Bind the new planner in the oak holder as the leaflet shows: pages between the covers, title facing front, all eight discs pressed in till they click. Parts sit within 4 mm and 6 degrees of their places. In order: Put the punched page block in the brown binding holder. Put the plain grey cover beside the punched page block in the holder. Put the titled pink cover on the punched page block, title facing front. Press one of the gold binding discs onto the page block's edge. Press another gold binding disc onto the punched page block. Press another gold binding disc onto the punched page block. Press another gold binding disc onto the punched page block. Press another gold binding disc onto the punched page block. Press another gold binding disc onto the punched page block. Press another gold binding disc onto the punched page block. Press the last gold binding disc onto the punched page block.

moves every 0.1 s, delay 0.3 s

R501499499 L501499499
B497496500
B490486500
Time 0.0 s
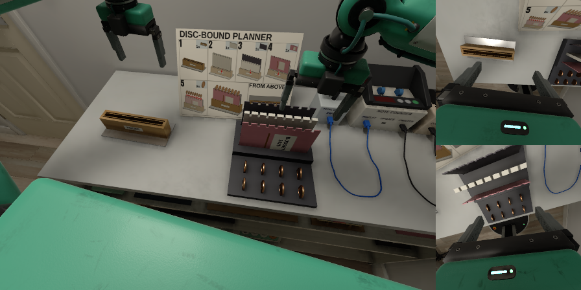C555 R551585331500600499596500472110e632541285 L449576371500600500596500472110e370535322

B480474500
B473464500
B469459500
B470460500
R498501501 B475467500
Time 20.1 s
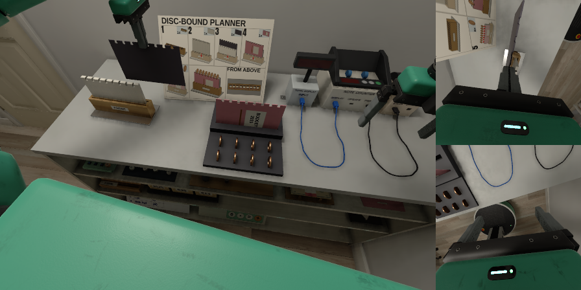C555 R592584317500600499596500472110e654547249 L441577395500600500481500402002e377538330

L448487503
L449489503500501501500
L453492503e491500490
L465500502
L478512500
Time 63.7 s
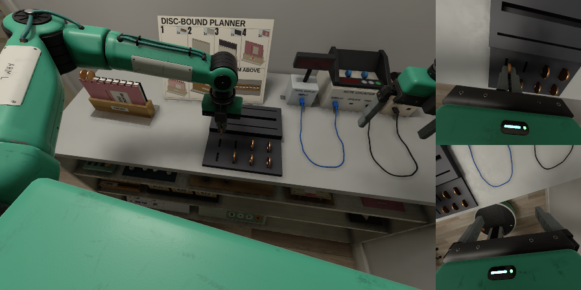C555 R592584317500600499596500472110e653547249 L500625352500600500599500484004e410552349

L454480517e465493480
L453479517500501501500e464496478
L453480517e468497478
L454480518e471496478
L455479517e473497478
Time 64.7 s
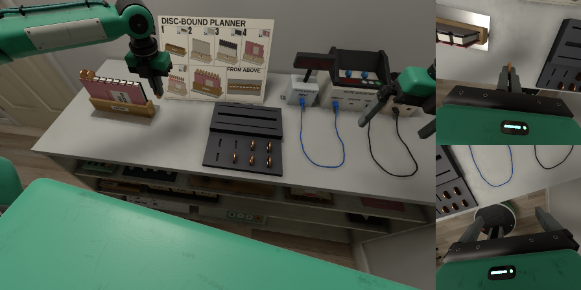C555 R592584317500600499596500472110e654547249 L450603373501600500598499481004e371546326

L453492517
L451496518
L451498518
L452498518
L453498518501501501500
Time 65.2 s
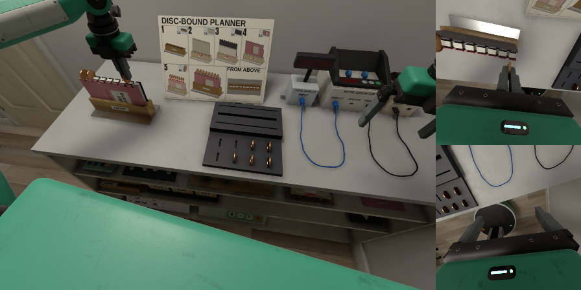C555 R592584318500600499596500472110e654547249 L425596383500600499598499480004e361546316

L457498516e497500496
L468502511e499499499
L481504507
L492503502
L498500500500500500500
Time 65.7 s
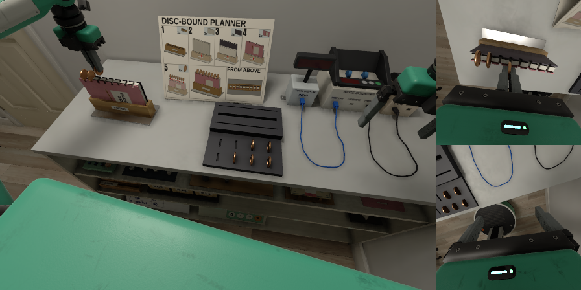C555 R592584318500600499596500472110e654547249 L400596393500600500598500479004e357549310

hold
L501499499
hold
hold
L502499498
L502498498
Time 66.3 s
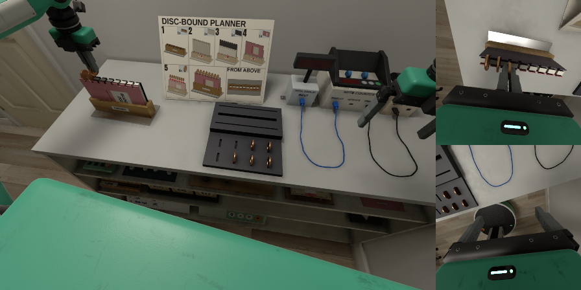C555 R592585318500600499596500472110e654547249 L397598395500600500598500479004e357549310

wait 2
L501499499
hold
L500502498
L500507498
L500511498
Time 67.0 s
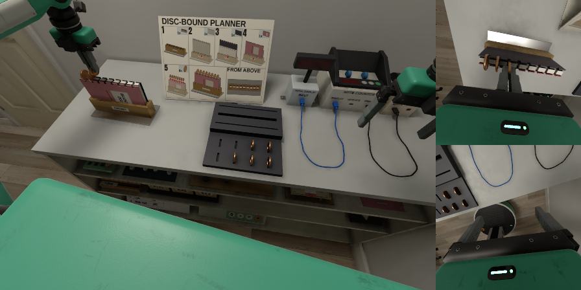C555 R592585318500600499596500472110e654547249 L397598394500600500598500479004e357549310

L500512498
L500512498
L501511499
L501509499
L500510499
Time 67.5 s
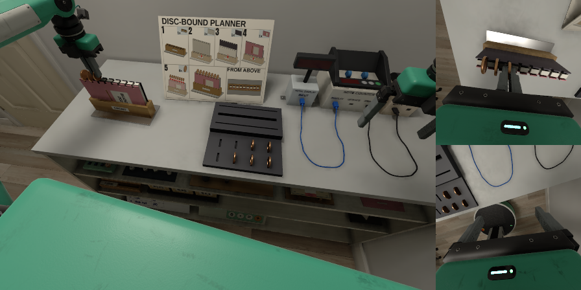C555 R592585318500600499596500472110e654547249 L397604394500600500598500479004e356551309

L500506499
L500497499
L501492499
L501492499
hold
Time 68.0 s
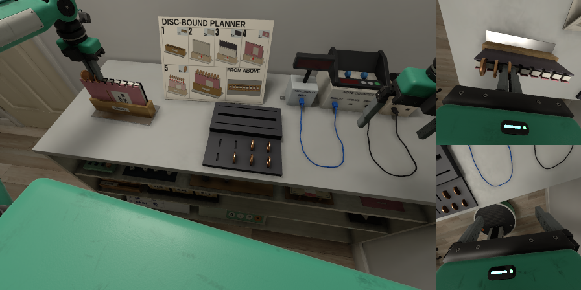C555 R592585318500600499596500472110e654547249 L397605395500600500598500479004e356551310

hold
hold
L500501499
L500504499500500500513
L501503499
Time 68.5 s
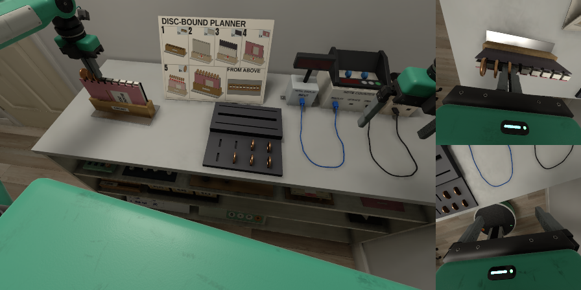C555 R592584317500600499596500472110e654547249 L397603394500600500598500479004e357551310

hold
hold
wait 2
L500484498
L502471497e502492502
L512476493e502490501
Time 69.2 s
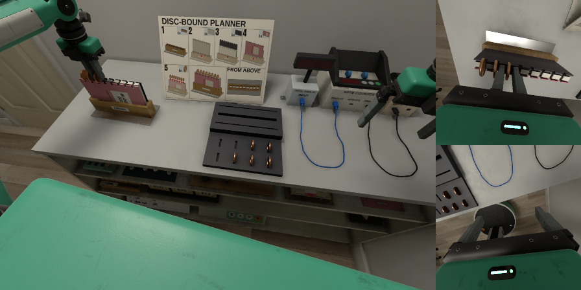C555 R592585318500600499596500472110e654547249 L397605394500600500598500479017e357551310

L523490487e502495502
L535500481500499500500
L544506477
L548510475
L548513474
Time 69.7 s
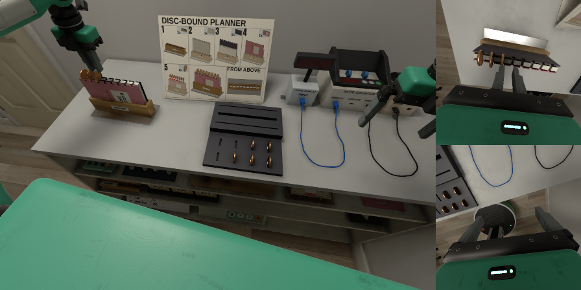C555 R592584318500600499596500472110e654547249 L402596391500600500598500479017e357548310

L548514474500499499500e509498512
L548514474
L547513474
L548514474
L548514475
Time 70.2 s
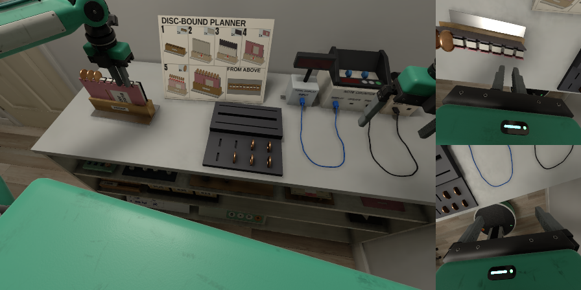C555 R592584318500600499596500472110e654547249 L427602378500600500598500480017e359548313

L548514475500499499500e523497524
L547513475e526496525
L547513474e528499526
L547514474e532502527
L547514474500499500500e537501528
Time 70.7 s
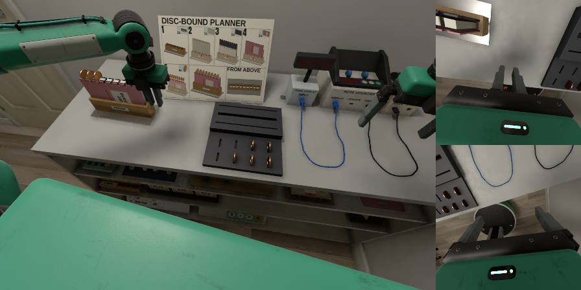C555 R592584318500600499596500472110e654547249 L453610364500600500598500481017e369548324

L547514475
L548513475
L547513474500500499500
L547513474e546506522
L547514474500499499500e550506520
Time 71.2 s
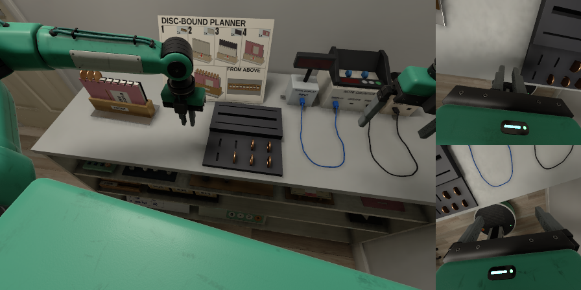C555 R592584317500600499596500472110e654547249 L478618350499600500598501483017e387548339

L546514475e550508517
L539511478
L529508483
L516504491
hold
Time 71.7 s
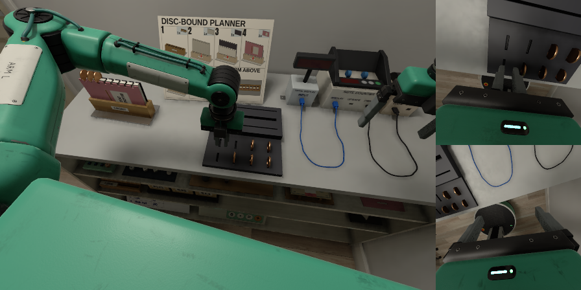C555 R592584317500600499596500472110e653547249 L504627336499600500599501484017e414552350

L499499499
hold
hold
hold
L498500500
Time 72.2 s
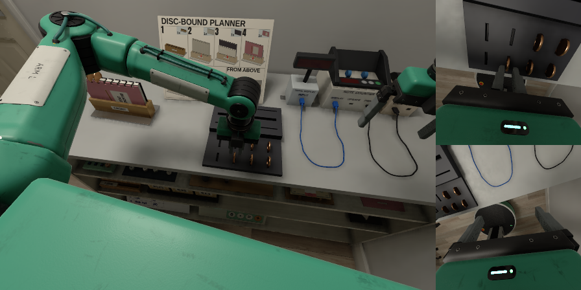C555 R592584317500600499596500472110e653547249 L512629332500600500599500484017e424554352

L497500500
hold
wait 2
L499510500
L498520500
L498521499
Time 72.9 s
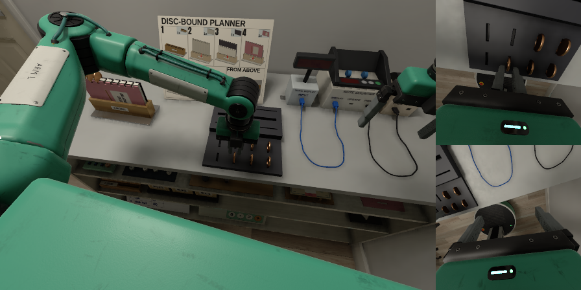C555 R592584317500600499596500472110e653547249 L512629332500600500599500484017e423554352

L499515500
L499508499
hold
hold
L500499500500500500483
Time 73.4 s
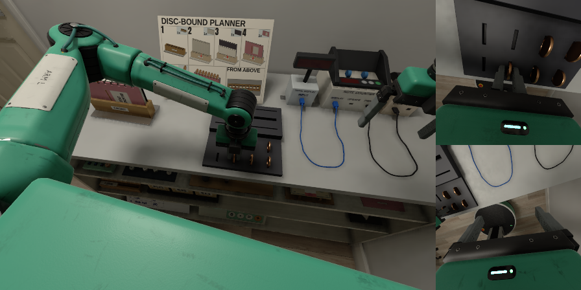C555 R592585317500600499596500472110e653547249 L511638332500600500599500484017e423560352

hold
hold
hold
hold
hold
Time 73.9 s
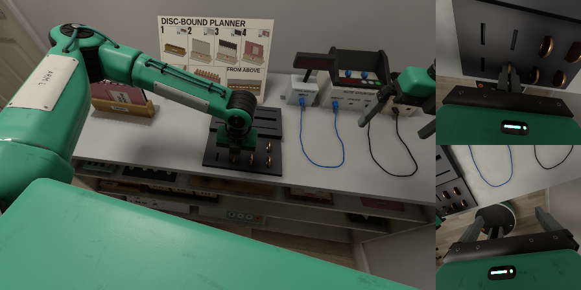C555 R592585317500600499596500472110e653547249 L511638332500600500599500484004e424560352

L498489499e500492500
L497479500e496486500
L490478504e488486498
L481483509
L469483516
L458482522
L454481524
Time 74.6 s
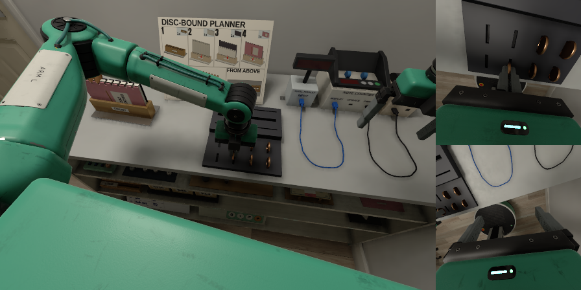C555 R592585317500600499596500472110e653547249 L510632333500600500599500484004e421556352

L453481524500501500500e452489480
L453481524e456490478
L454480524e459494477
L453480525500501501500e462494476
L453481525e464494475
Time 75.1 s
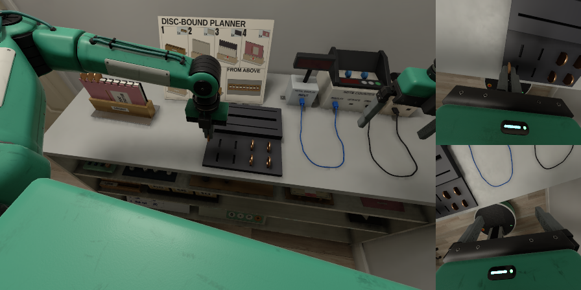C555 R592585317500600499596500472110e654547249 L489622345500600500599500483004e397550344

L453481525
L454480524
L454480524
L454480524
L454481524500501501500e482498481
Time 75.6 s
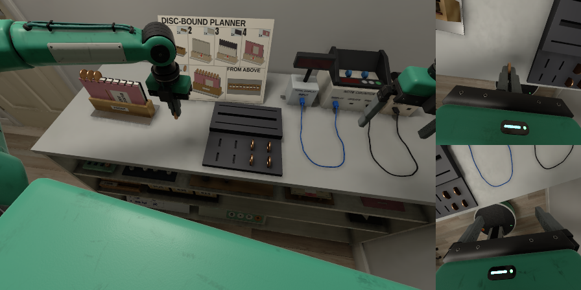C555 R592584317500600499596500472110e654547249 L464611359500600500598500482004e375547330

L454481524e485497483
L454482524e487500485
L453484524e489502487
L452489525501501501500e492501490
L452495525e494501492
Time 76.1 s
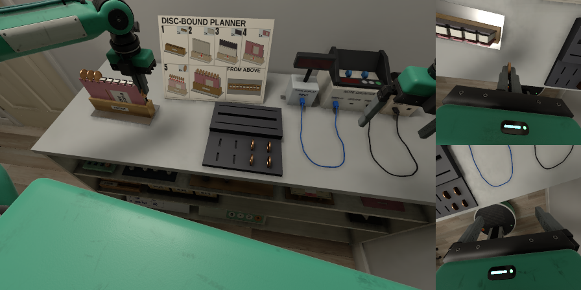C555 R592584318500600499596500472110e654547249 L439601373500600499598500481004e363546318

L453497525
L456498523500500500500
L467501517
L479504511
L491503505501501501500
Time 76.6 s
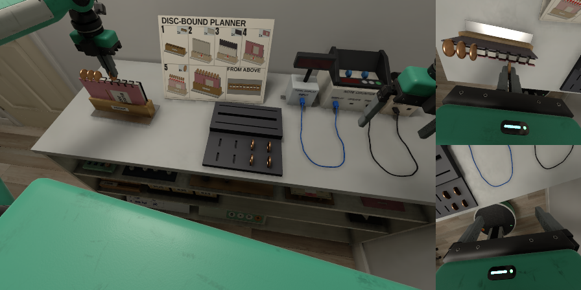C555 R592584318500600499596500472110e654547249 L413596387500600500598500480004e358547312

hold
hold
hold
hold
L502499498
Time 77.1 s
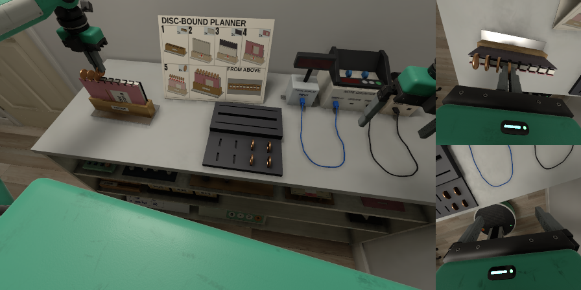C555 R592584318500600499596500472110e654547249 L403598393500600500598500479004e358549311

hold
hold
hold
L500503499
L500509499
L500512498
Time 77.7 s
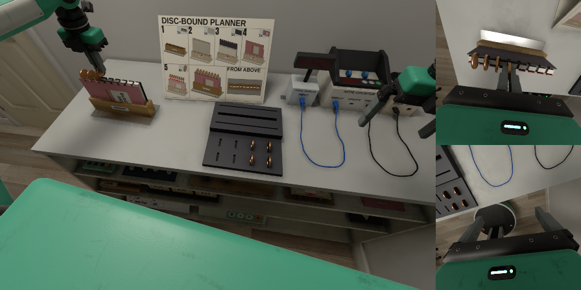C555 R592584318500600499596500472110e654547249 L403598393500600500598500479004e358549311

L500512498
L500511499
L500510499
L500508499
L500509499
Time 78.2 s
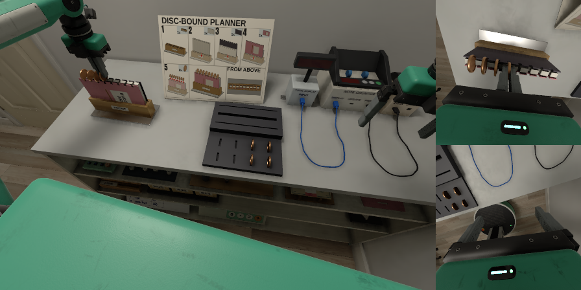C555 R592584318500600499596500472110e654547249 L403603393500600500598500479004e358550311

L500501499
L500493499e502494502
L500492499e501495501
L501492498
hold
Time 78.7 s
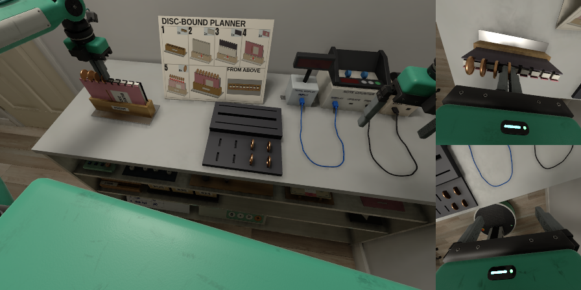C555 R592584318500600499596500472110e654547249 L403604394500600500598500479004e357550312

hold
L500501500
L500504500500500500513
L501503499
hold
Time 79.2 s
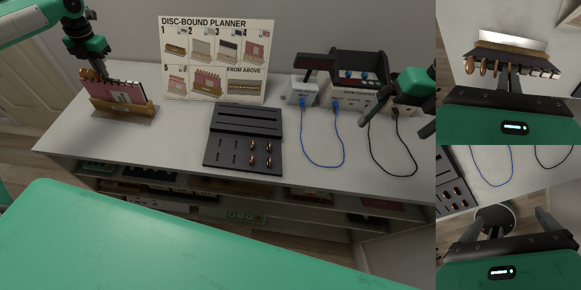C555 R592584317500600499596500472110e654547249 L403603393500600500598500479004e358550311

hold
hold
hold
L500484499
L502471498
L512476494
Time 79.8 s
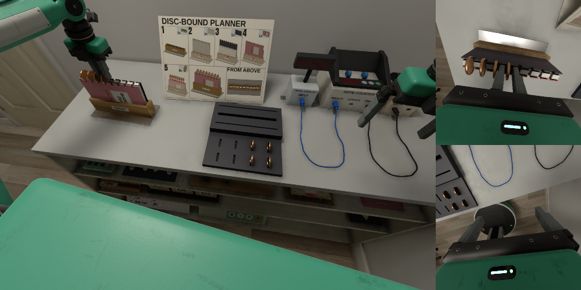C555 R592585318500600499596500472110e654547249 L403604393500600500598500479017e358550311

L523491490
L535501487500499500500
L544505483e508496510
L548508481e511494513
L549509481
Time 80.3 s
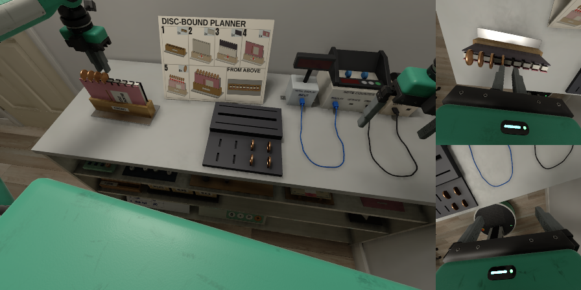C555 R592584318500600499596500472110e654547249 L408596391500600500598500479017e358548312

L548510481
L547511482500499499500
L547511482
L548512481e522497522
L548512481
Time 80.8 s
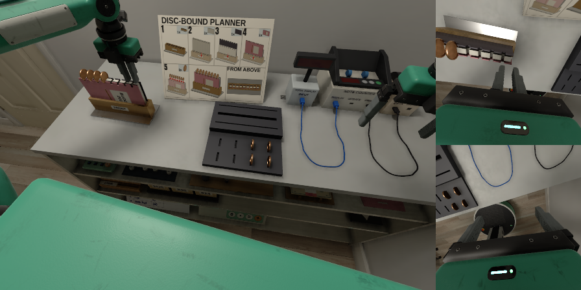C555 R592584318500600499596500472110e654547249 L433601381499600500598501480017e364546319

L547512482
L547513482500499500500
L547513482e531500524
L547513481e533499523
L547513481500500499500e537502523
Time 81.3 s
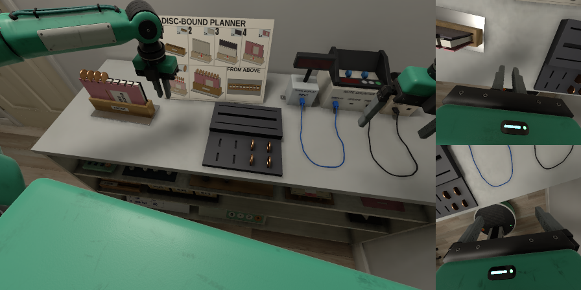C555 R592584318500600499596500472110e654547249 L459608371500600500598500481017e375546330

L547513481e539503522
L547513482500499499500
L546513482
L547513481
L546513481e546507515
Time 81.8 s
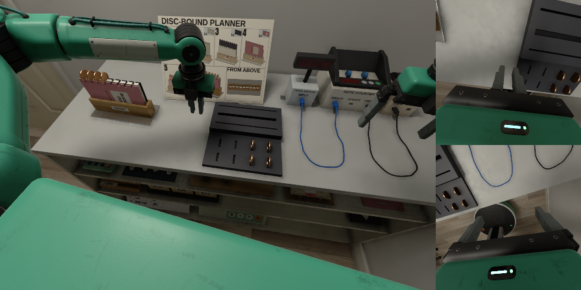C555 R592584317500600499596500472110e654547249 L485616361499600500598501482017e395547342

L546513482e546505512
Re500501501 L546513482500499499500
L545512482
L538510484
L528509488
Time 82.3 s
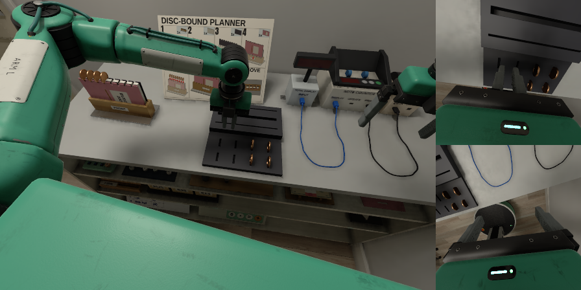C555 R592583317500600499596500472110e653546249 L513623350499600500599501483017e424549352

L514504494
L504500497
hold
hold
hold
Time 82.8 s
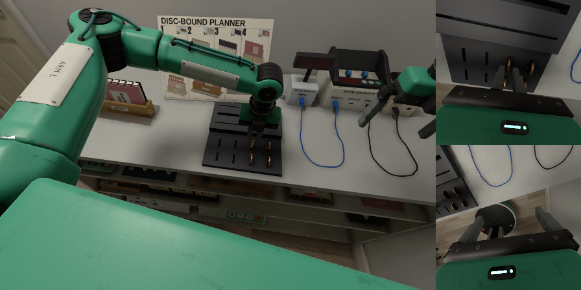C555 R592584317500600499596500472110e653547249 L528629344500600500599500484017e437553353

hold
L497499500
hold
L498500500
hold
hold
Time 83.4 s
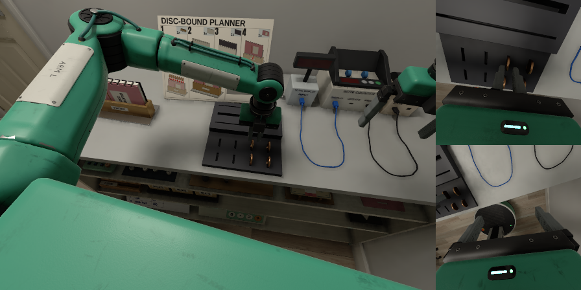C555 R592584317500600499596500472110e653547249 L528629344500600500599500484017e437553353

hold
L499510499
L499520499
L498521500
L498514500
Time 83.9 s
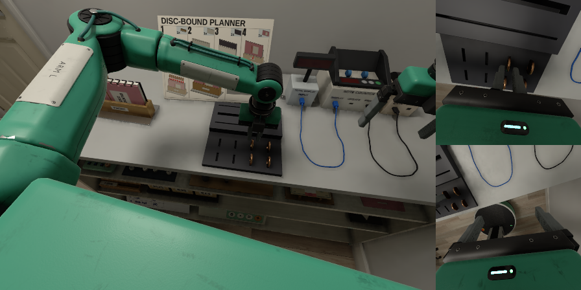C555 R592584317500600499596500472110e653547249 L528629345500600500599500484017e437553353

L499508499
hold
hold
L499498500500500500483
hold
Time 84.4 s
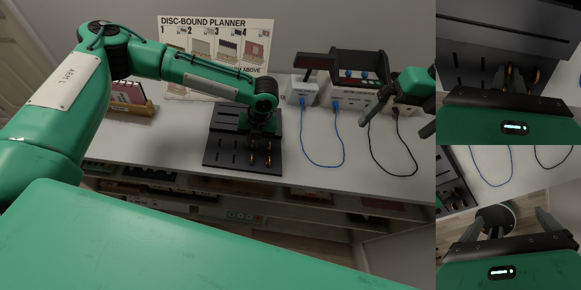C555 R592584317500600499596500472110e653547249 L528638344500600500599500484017e438559353

L499499499
hold
hold
hold
L498489500
L497479500
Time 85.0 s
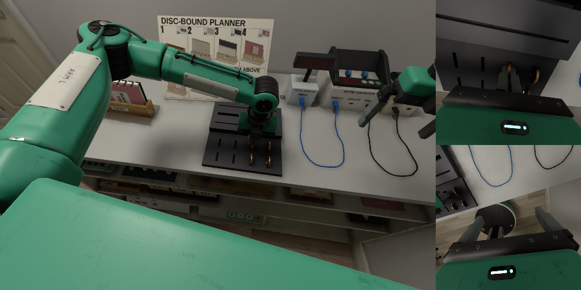C555 R592584317500600499596500472110e653547249 L528638344500600500599500484004e438559353

L491478502
L482484506
L469485511e470488497
Re499499502 L459484515
L455482517500501500500
